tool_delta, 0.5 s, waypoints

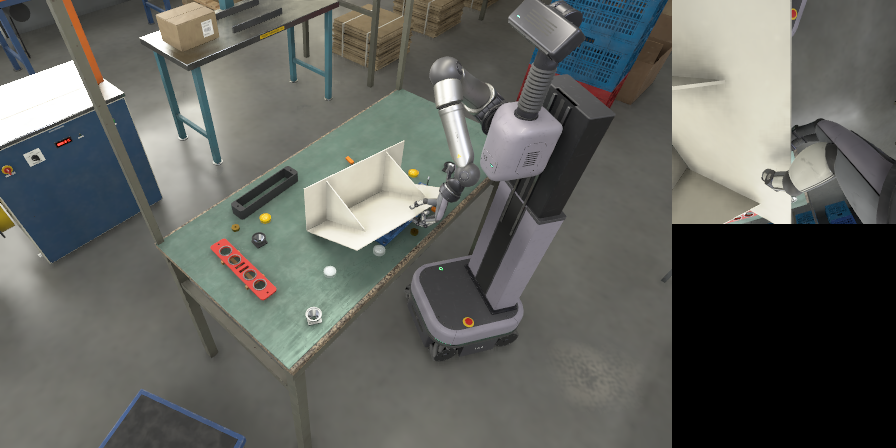R 254 970 942, -91 39 14, 30 86 -41, 29, tips 13 19 104, 20 60 105, 5 60 105, -8 34 55. Base. Camera 1915, 1 74 68, 100 -1 0

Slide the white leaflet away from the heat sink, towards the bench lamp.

R500500499500500500487t499504500i500491500m500493500r500500500 B500500500
